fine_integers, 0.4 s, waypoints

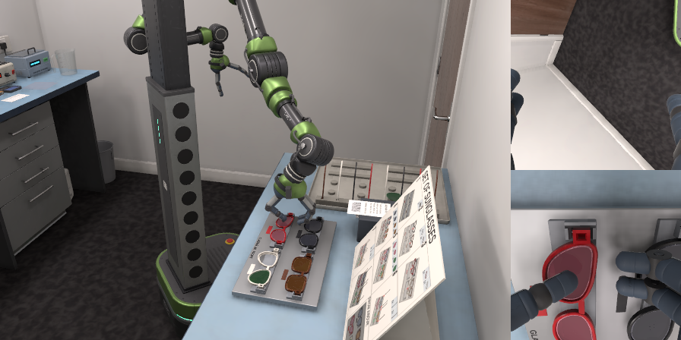R -14 -748 924, 5 -4 -100, 80 -59 6, 29, tips 0 -23 126, 12 24 131, -12 24 131. L 234 194 1057, 51 -17 -84, -82 20 -54, 126, tips 0 75 145, 12 -74 147, -12 -74 147. Base. Camera -600 -1721 1652, 39 81 -44, 90 -44 -2
-1366,-74833,92422,27557,13868,436,2948,0,-2281,12628,1151,2399,13111,-1152,2355,13087,23371,19440,105729,-16873,21685,-6636,12610,0,7518,14543,1151,-7406,14654,-1152,-7406,14654,0,0,0

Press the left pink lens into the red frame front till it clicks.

-1137,-74979,92812,27488,13835,570,3325,0,-2681,13230,1152,2411,13105,-1152,2369,13081,23403,19167,105799,-16864,21684,-6588,12610,0,7519,14542,1152,-7410,14652,-1151,-7410,14652,5,-3,1
